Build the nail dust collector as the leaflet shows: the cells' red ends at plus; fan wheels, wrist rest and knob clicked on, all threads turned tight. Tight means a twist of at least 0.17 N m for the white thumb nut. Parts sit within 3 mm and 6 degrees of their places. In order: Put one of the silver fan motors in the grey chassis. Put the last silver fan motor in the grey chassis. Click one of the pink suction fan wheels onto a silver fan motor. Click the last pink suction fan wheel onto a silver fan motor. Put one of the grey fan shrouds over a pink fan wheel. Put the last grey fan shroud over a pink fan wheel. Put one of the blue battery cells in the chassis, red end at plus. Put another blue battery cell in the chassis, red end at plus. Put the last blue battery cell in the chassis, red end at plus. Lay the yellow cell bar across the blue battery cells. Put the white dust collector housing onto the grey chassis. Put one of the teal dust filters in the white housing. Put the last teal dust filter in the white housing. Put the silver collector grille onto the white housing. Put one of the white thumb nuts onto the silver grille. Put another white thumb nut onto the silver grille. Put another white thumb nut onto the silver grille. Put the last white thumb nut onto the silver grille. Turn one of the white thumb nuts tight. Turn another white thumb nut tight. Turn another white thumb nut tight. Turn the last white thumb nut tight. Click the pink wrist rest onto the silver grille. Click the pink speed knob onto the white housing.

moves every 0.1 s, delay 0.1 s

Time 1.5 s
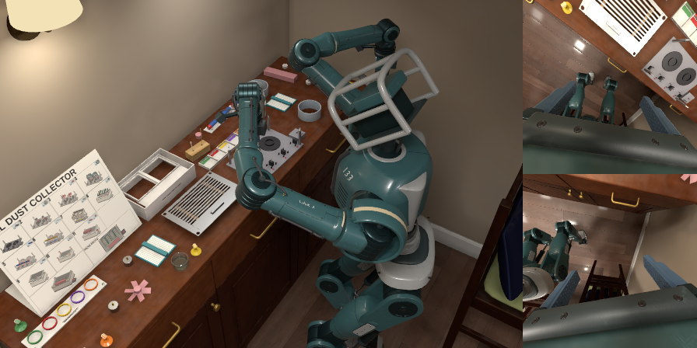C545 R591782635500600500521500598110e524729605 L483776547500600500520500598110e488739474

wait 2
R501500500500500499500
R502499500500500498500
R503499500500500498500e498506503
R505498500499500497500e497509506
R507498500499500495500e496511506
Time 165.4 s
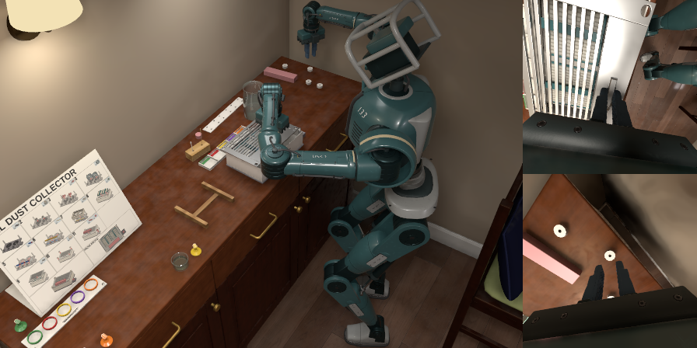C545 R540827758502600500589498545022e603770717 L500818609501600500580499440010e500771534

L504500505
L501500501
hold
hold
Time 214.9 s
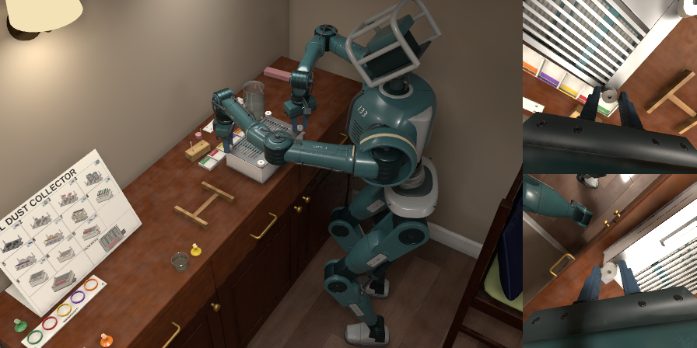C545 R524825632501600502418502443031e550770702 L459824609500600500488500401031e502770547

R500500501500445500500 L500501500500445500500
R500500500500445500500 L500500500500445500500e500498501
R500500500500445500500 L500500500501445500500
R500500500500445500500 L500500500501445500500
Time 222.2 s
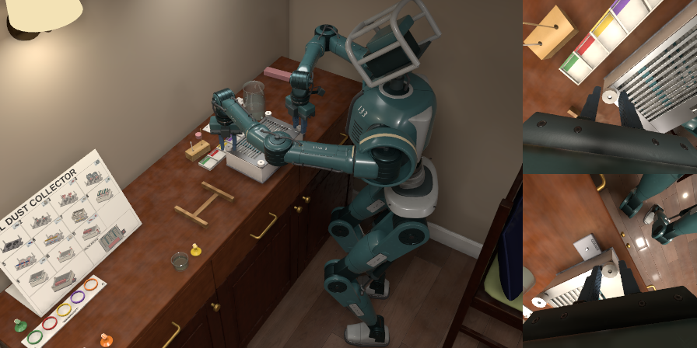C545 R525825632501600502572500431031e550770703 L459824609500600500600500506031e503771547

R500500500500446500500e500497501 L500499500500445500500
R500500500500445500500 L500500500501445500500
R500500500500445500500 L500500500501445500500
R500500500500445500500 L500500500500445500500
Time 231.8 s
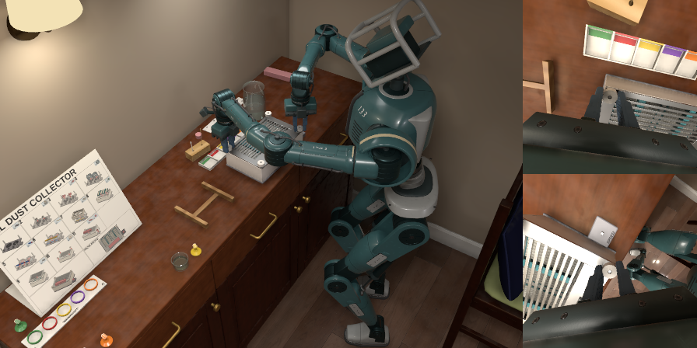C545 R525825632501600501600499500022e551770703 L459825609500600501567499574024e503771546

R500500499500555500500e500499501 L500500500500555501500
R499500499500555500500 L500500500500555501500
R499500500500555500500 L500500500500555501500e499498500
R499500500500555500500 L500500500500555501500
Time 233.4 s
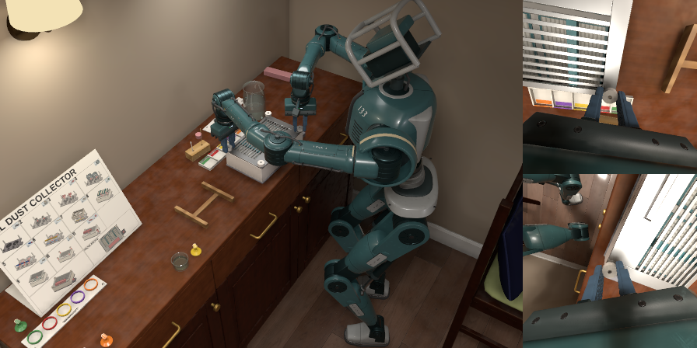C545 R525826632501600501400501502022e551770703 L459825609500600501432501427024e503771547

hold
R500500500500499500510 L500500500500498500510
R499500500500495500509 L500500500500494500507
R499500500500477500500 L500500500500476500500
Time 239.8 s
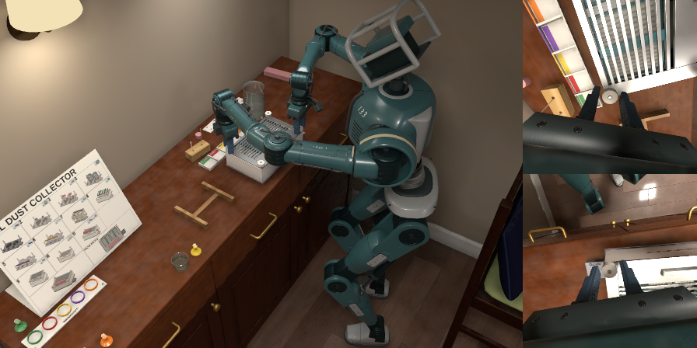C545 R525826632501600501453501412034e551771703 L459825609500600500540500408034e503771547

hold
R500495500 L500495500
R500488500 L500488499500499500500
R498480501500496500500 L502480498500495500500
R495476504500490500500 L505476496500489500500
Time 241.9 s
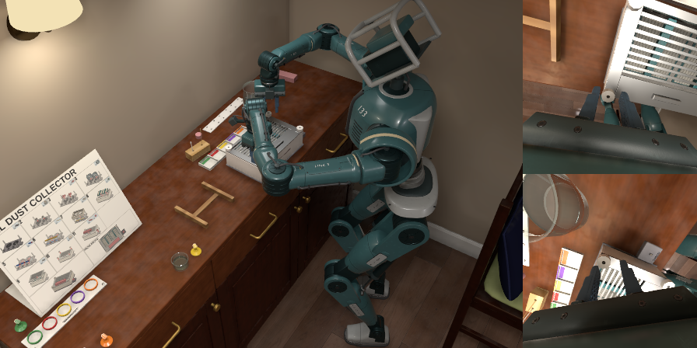C545 R497819652502600501600498507034e552770703 L486818588499600501553500585034e501769513

R497501502500493500500 L503501498500493499500
hold
hold
hold
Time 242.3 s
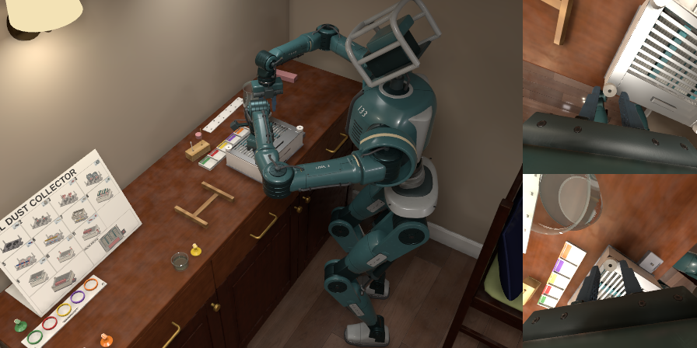C545 R495820654502600501598498520034e551770703 L488819587500600501540499592034e502770512

R500502500501500500500 L499502500
R500505500 L499505500
R501508500 L499509500
R501510500500500501500 L500510500
R500510500 L500509500
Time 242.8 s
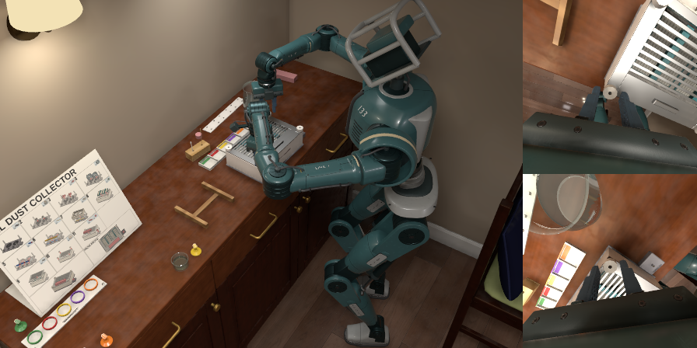C545 R495822654502600502598498520034e551771703 L488821587500600501540499591034e502771512

R500507500 L500507500
R500504500
L500501500
hold
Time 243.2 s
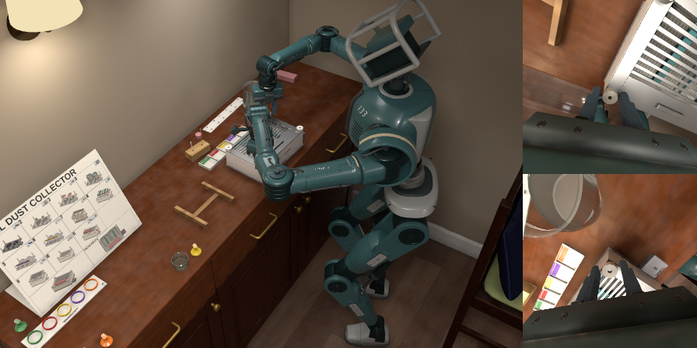C545 R495825654501600502598499520034e552772703 L488824587500600501540499591034e502772512

R500500500500500500466 L500500500500500500466
hold
hold
hold
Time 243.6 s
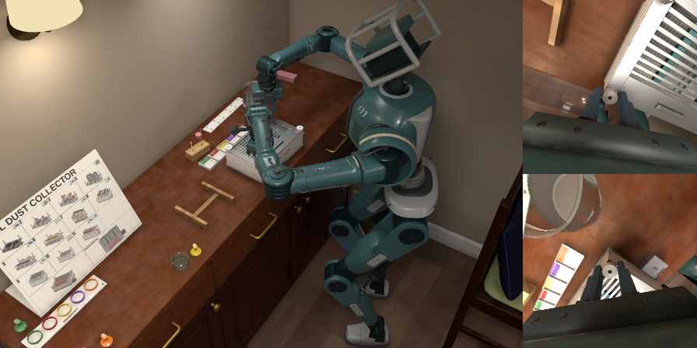C545 R495825654501600502598499520025e552772703 L488824587500600501540499591024e502772512

hold
hold
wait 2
R500500500500521500500 L500500500499521500500
R500500500500543500500 L500500500499543500500
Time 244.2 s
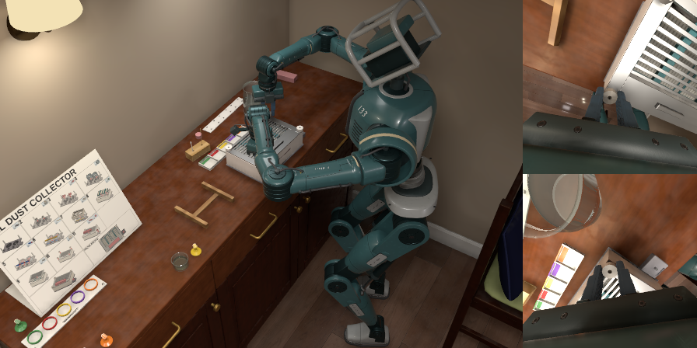C545 R495825654501600502599499517024e552772703 L488824587500600501543499590022e502772512

R500500500500551500500e500498500 L500500500500552500500e500498499
R500500500500551500500 L500500499500552500500
R500500500500552500500 L499500499500553500500
R500500500500552500500 L499500499500553500500e500496499
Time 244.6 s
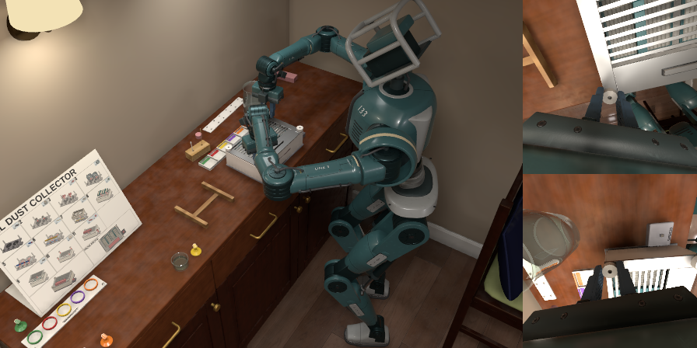C545 R495825654501600502583500444024e552772703 L488824587500600501594499534022e502772512

R500500500500552500500 L499500499500552501500
R500500500500552501500 L499500499500552501500
R500500500500551501500 L499500499500552501500
R500500500500551500500e501497501 L499500499500552501500
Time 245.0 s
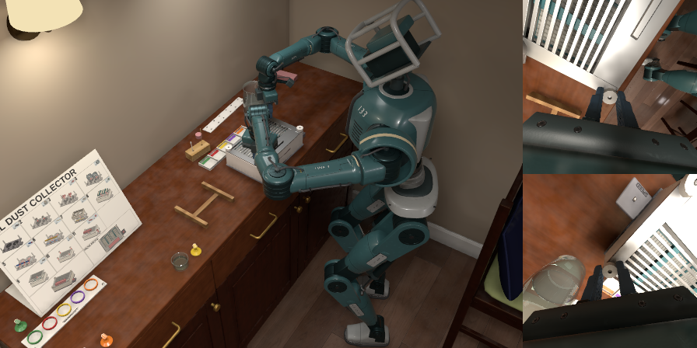C545 R495825654501600501511501401024e552773703 L488824587500600501586500449022e502771512

R500500500500551500500 L499500499500552501500
R500500500500552500500 L499500499500552501500
R500500501500552500500 L499500500500552501500e500496499
R500500501500552500500 L498500500500552501500
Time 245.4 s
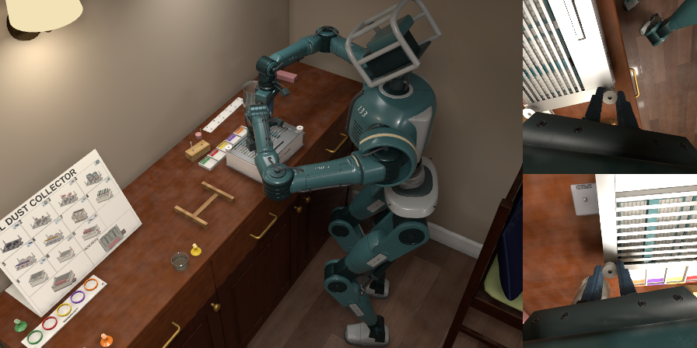C545 R495825654501600501446502416024e552772703 L488824587500600500534500406022e502772512

R500500501500552500500 L498500500500553500500
R500500501500551500500 L498500500500553500500
R500500501500552500500 L498500500500552501500
R500500501500552500500 L499500500501552501500e500496499
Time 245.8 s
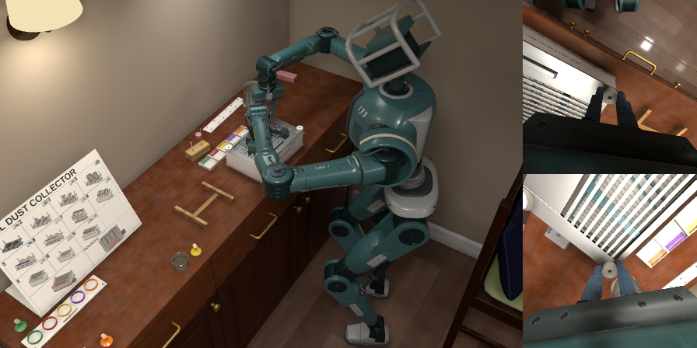C545 R495825653501600501403502477024e552773703 L488824587500600500457500410022e502771512

R500500501500551500500e500498500 L499500500501552500500
R500500501500548500500 L499500500500548500500
R500500501501530500500 L499500500500530500500
R500500501501511500500 L499500500500511500500
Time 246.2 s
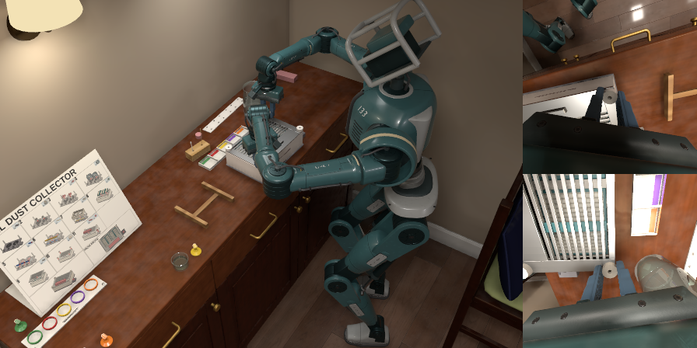C545 R495825653502600501412501547024e552773703 L488824587500600500408500460022e502770512

L499500500500502500500
hold
R500500501500500500510 L499500500500499500510
R500500501500499500507 L499500500500498500509
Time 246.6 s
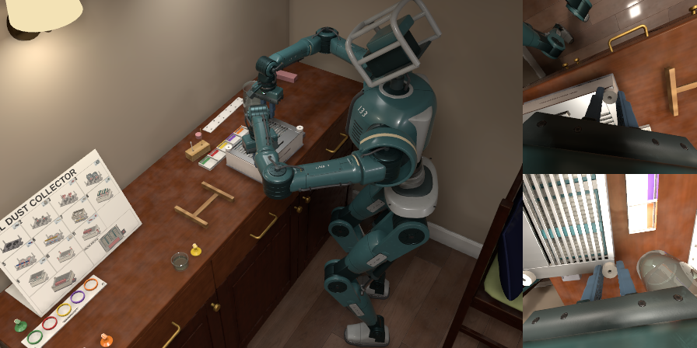C545 R495825653502600501414501551024e551773703 L488824587500600500406500465023e502770512

R500500500500494500500 L500500501500494500500
R500500499500475500500 L501500500500476500500
R500500499500456500500 L501500500500456500500
R500500500500447500500 L500500500500447500500
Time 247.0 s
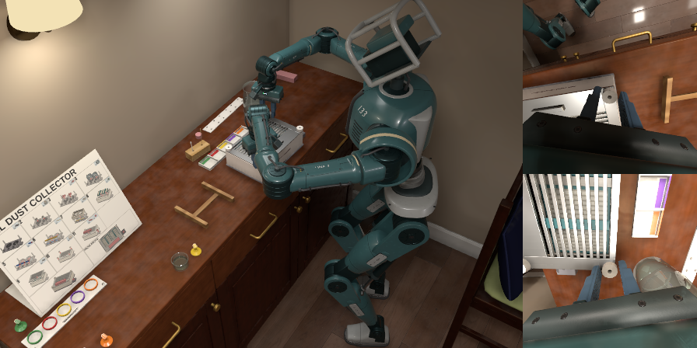C545 R495825654502600501402502518031e551773703 L488824587500600500425500434031e502771512

R500500500500446500500 L500500500500446500500
R500500500500445500500e500496501 L500500500500445500500e501498500
R500500500500445500500 L500500500500445500500
R500499500500445500500 L500500500500445501500
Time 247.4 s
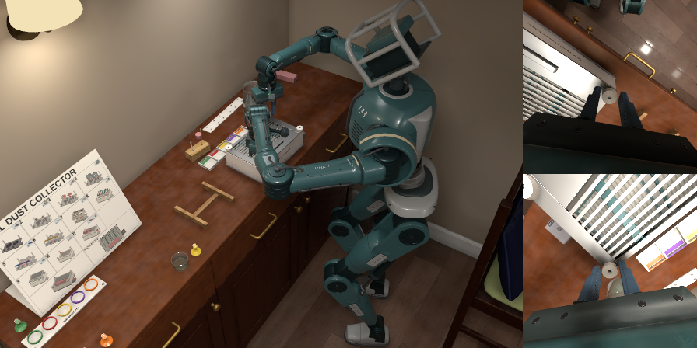C545 R495825654502600502414502448031e551773703 L488824587500600500487500401031e502771512

R500500500500445500500 L500500500500445500500
R500500500500445500500 L500500500500445500500e500500500
R500500500500445500500 L500500500500445500500
R500500500500446500500 L500500501500446500500
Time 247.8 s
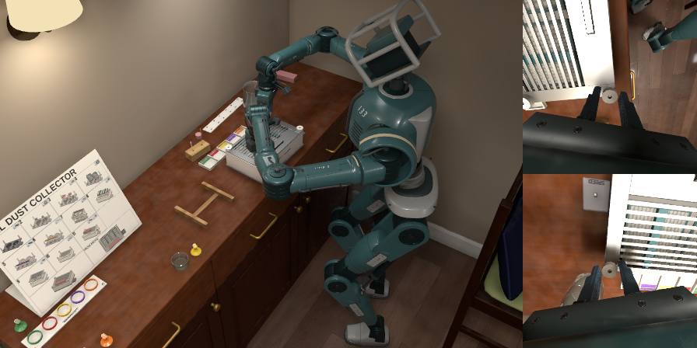C545 R495825654501600502480502402031e551773703 L488824586500600500564500423031e502771512

R500500500500445500500 L500500500500445500500e500500500
R500500500500445500500 L500500500500445500500
R500500500500445500500 L500500500500445500500
R500500500500445500500 L500500500500445500500e500501500
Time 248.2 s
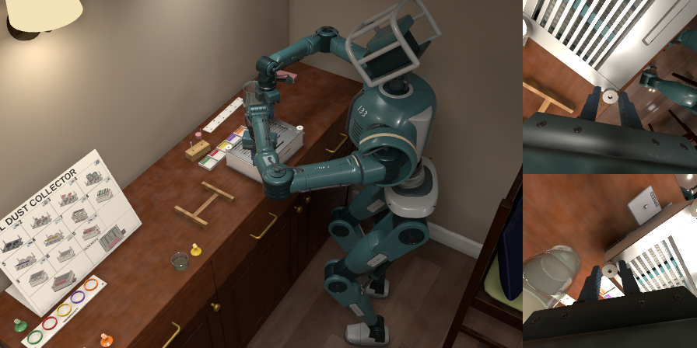C545 R495825654501600502558501419031e551772703 L488824587500600500600500495031e502771512

R500500500500445500500e501496501 L500500500500445500500
R500500500500445500500 L500500500500445500500
R500500500500445499500 L500500500500445500500
R500500500500445499500 L500500500500445500500e500501500
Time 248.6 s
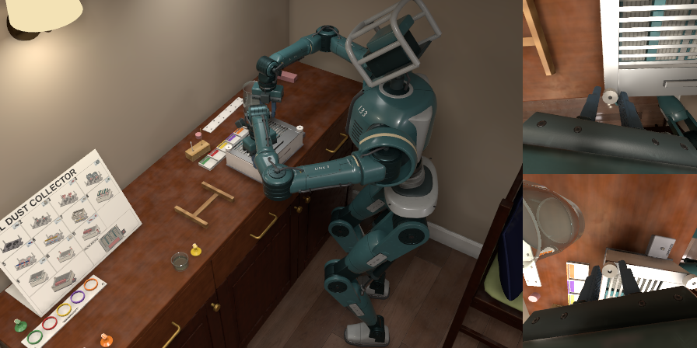C545 R495825654501600502600499498031e552772703 L488824587500600500564500577031e502772512

R500500500500446500500 L500500500500446500500
R500500500500446500500 L500500500500445500500
R500500500500445500500 L500500500500445500500e500498499
R500500500500444500500 L500500500501445501500
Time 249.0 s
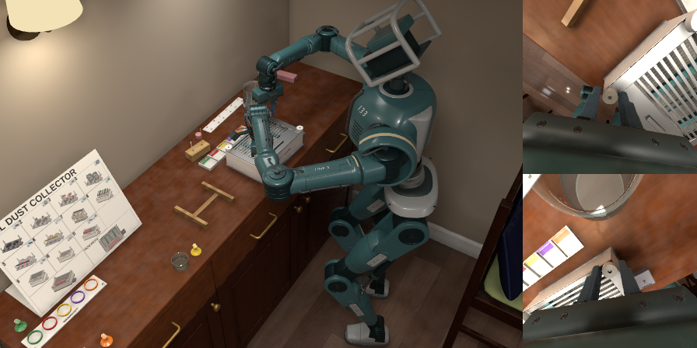C545 R495825654501600502577498564031e552772703 L488824587500600500498500600031e502773512

R500500500500444500500e501497501 L500500500500445501500
R500500500500445499500 L500500500500445500500
R500500500500445499500 L500500500500445500500
R500500500500445500500 L500500500501445500500
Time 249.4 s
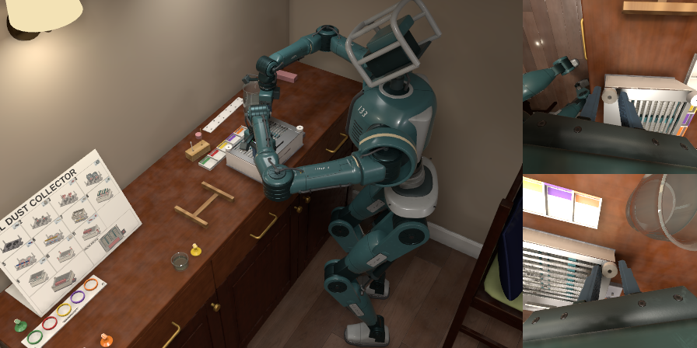C545 R495825654502600501505499600031e552771703 L488824587500600500425500566031e502773512

R500500500500450500469 L500500500501449500469
R500500500500469500500 L500500500500469500500e500500500
R500500500500494500500 L500500500500494500500
R500500500500523500500 L500500500500522500500
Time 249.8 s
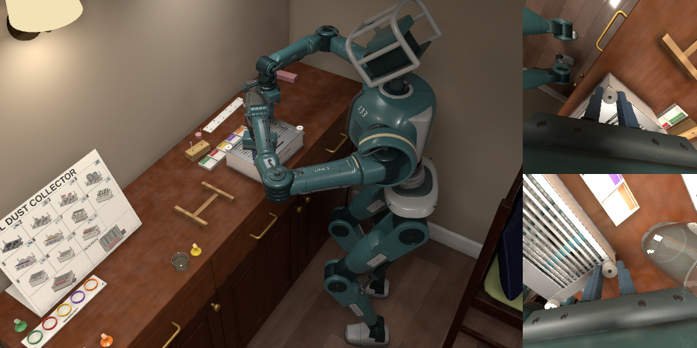C545 R495825654502600501449500586024e552772703 L488824587500600500401500514024e502774512

R500500500500544500500 L500500500500544500500
R500500500500553500500e500498500 L500500500500553500500e500497499
R500500500500555500500 L500500500500555500500
R500500500500555500500 L500500500500555500500
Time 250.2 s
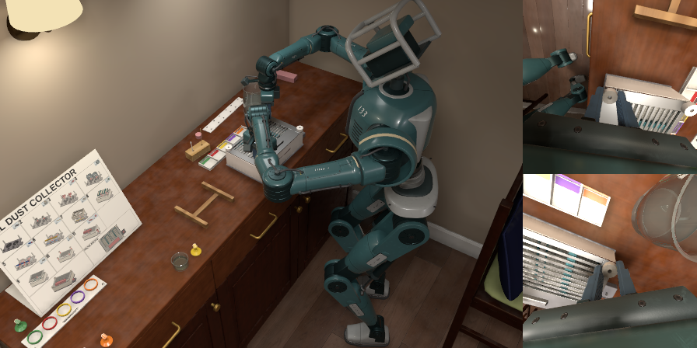C545 R495825654502600501511499599023e552772703 L488824587500600501429499571024e502773512

R500500500500555500500 L500500500500555500500e500496499
R500500500500555500500 L500500500500555500500
R500500500500555500500 L500500500500555500500
R500500500501555500500 L500500500500556500500
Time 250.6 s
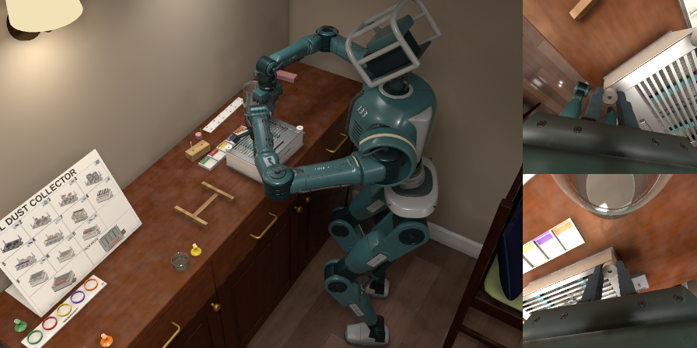C545 R495825654502600501580498559023e552772703 L488824587500600501504499600024e502772512

R500500500501555500500e501498501 L500500500500555500500
R500500500500555500500 L500500500500555500500
R500500500500555500500 L500500500500555501500
R500500500500555500500 L500500499500555501500e500497499
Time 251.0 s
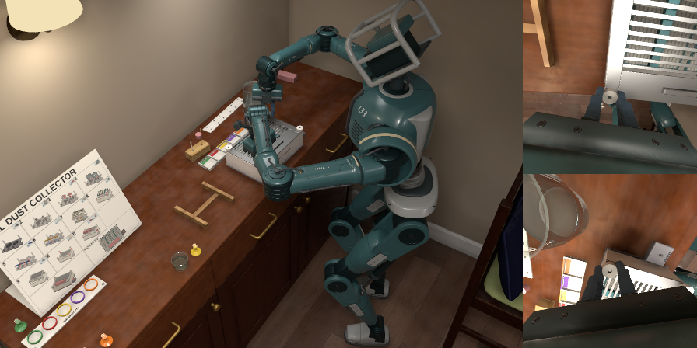C545 R495825654501600501598499481023e552772703 L488824587500600501576499565024e502772512

R500500500500554500500 L500500499500554500500
R500500500500555500500 L500500499499555500500
R500500500500555500500e501497501 L500500499499555500500
R500500500500555500500 L500500499500555500500
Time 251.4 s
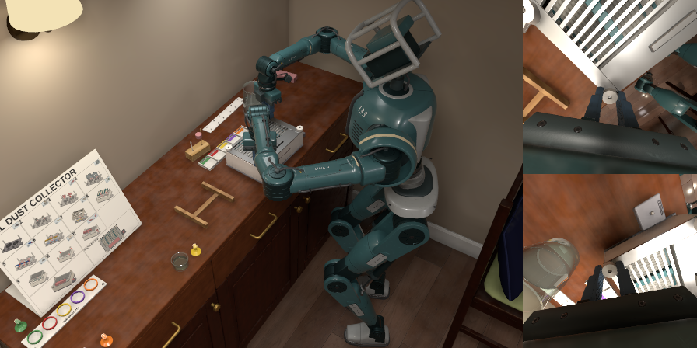C545 R495825654501600501553500415023e551773703 L488824587500600501599500488024e502772512

R500500500500555500500 L499500499500555500500e500495499
R500500500500555500500 L499500499499555501500
R500500500500555500500 L499500499500555501500
R500500500501555500500 L499500499500554500500
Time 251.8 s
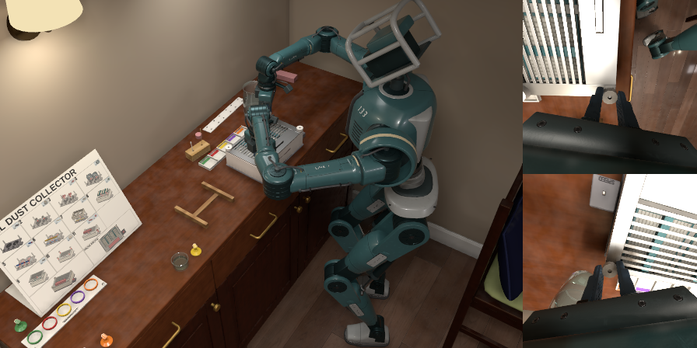C545 R495825654501600501473501404023e552772703 L488824587500600500558500419024e502771512

R500500500501555500500 L499500500500554500500
R500500500500555500500 L499500500500555501500e500498500
R500500500500554500500 L499500500500555501500
R500500500500555500500 L499500500500555500500
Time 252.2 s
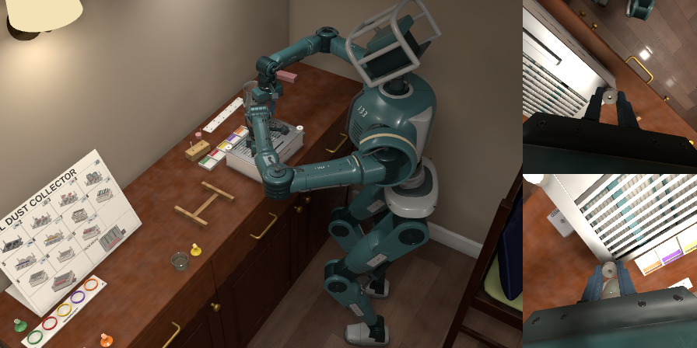C545 R495825654501600501411502454023e552773703 L488824587500600500480500402024e502771512

R500500500500555500500 L499500500500555500500e500497499
R500500500500555500500 L499500500500555501500
R500500500500552500500e501498501 L499500500500551501500
R500500500500532500500 L499500500500532500500
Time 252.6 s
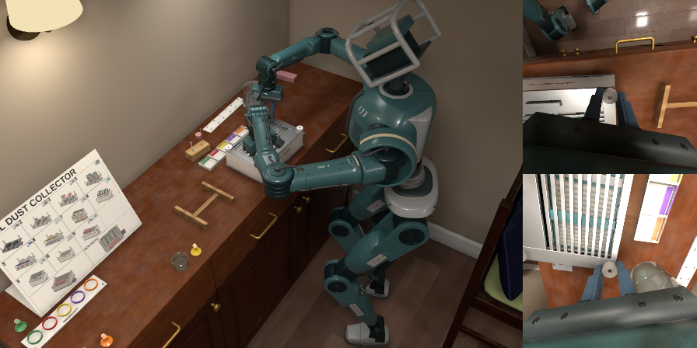C545 R495825654501600501409501542023e552773703 L488824587500600500411500455024e502770512

R500500500500511500500
L499500500500502500500
hold
hold
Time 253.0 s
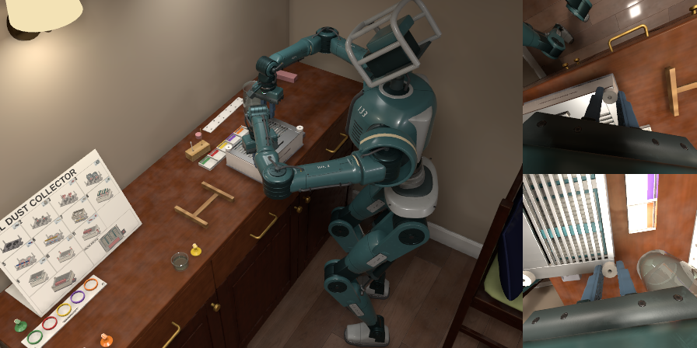C545 R495825654501600501414501551023e552773703 L488824587500600500406500465023e502771512

R500500500500499500510 L500500500500498500510
R500500500500495500508 L500500500500494500508
R500500500500476500500 L500500500500475500500
R500500500500456500500 L500500500500456500500
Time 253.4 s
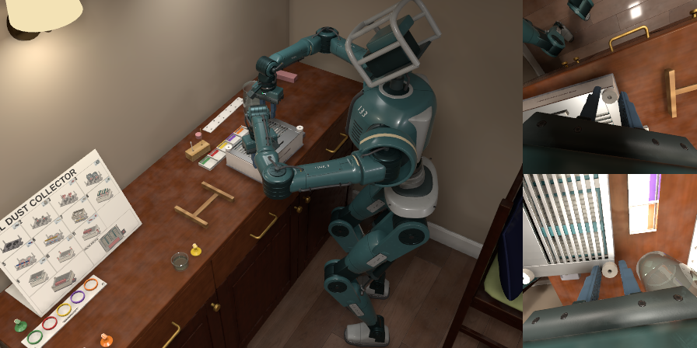C545 R495825654502600501410501544031e552773703 L488824587500600500410500457031e502771512

R500500500500447500500 L500500500500447500500e500500500
R500500500500445500500 L500500500500445500500
R500500500500445500500 L500500500500445500500
R500500500500445500500 L500501500500445500500e500498499
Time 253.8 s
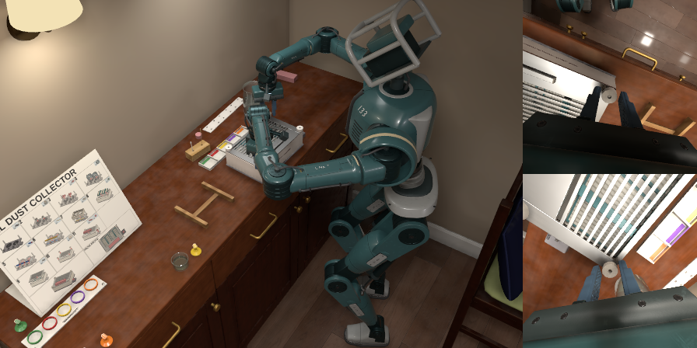C545 R495825654502600501405502468031e552773703 L488824587500600500466500406031e502771512

R499500500500445500500 L500500501500445500500
R500500500500445500500e501496501 L500499500500446500500
R500499500500445500500 L500500500500446500500
R500499500500445500500 L500501500500445500500
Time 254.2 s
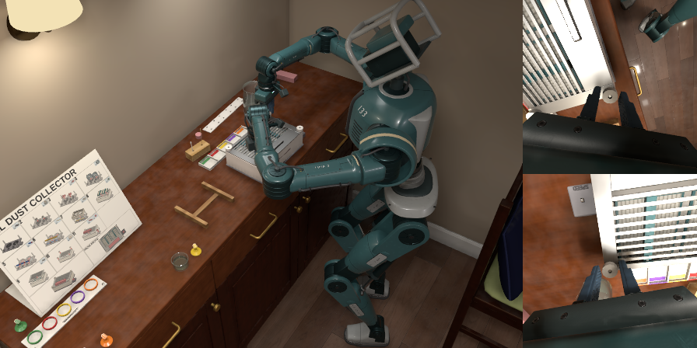C545 R495825654502600501460502408031e551773703 L488824587500600501546501411031e502770512

R500501500500445500500 L501501500500445500500
R500501500500445500500 L500500500500445500500
R500500500500446500500 L500499500500445500500
R500500500500445500500 L500499500500445500500e500499500
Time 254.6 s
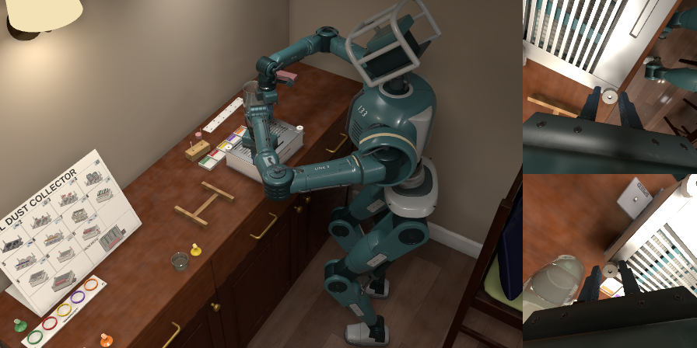C545 R495825654501600502540501408031e552773703 L488824587500600501597500474031e502772512

R500500500500445500500 L500500500500445500500
R500500500500445500500 L500500500500445500500
R500500500500445500500 L500501500500445500500e500499499
R500500500500445500500e501497501 L500500500500445500500
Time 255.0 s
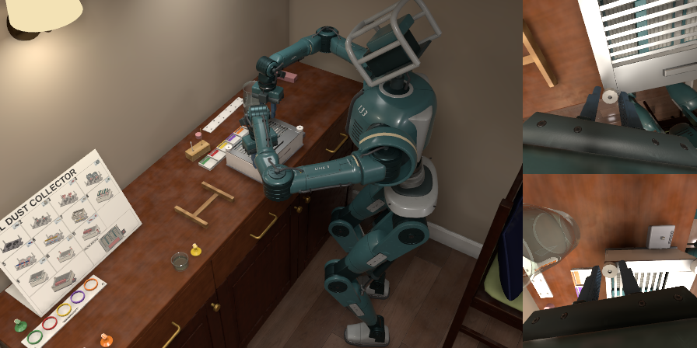C545 R495825654501600502594500467031e552772703 L488824587500600500585500553031e502772512

R500499500500445500500 L500499500500445500500
R500499500500446500500 L500499500501445500500
R500501500500445499500 L500501500500445500500
R500500500500445499500 L500500500500445500500
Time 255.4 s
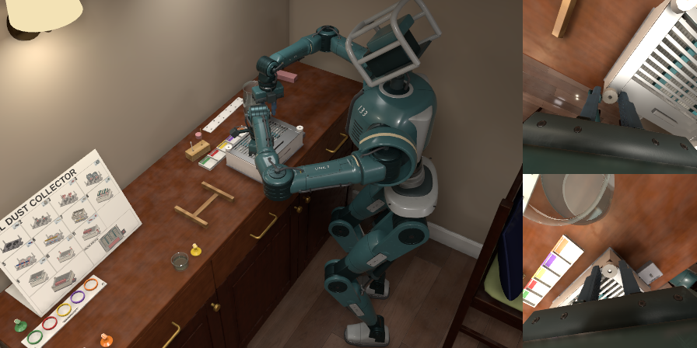C545 R495825654501600501588499547031e552772703 L488824587500600501518499598031e502772512

R500500500500445500500 L500500500500445500500
R500500500500445500500 L500500500500445500500e500499499
R500500500500445500500e500498500 L500500500501445500500
R500500500500446500500 L500500500501445500500
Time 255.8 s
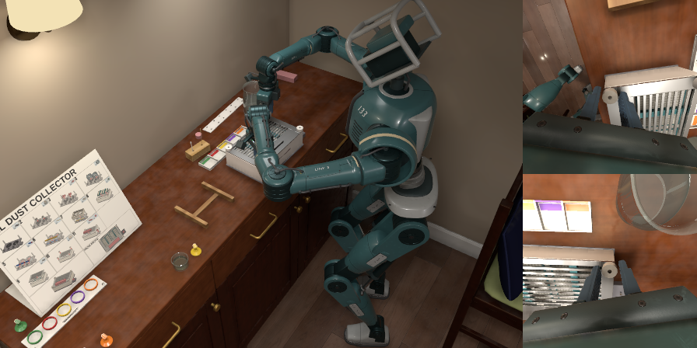C545 R495825654501600501525498597031e552772703 L488824587500600500440500580031e502773512

R500500500500445500500 L500500500500445500500
R500501500500449500469 L500501500500449500469
R500500500500469500500 L500500500500469500500
R500500500501494500500 L500500500500494500500
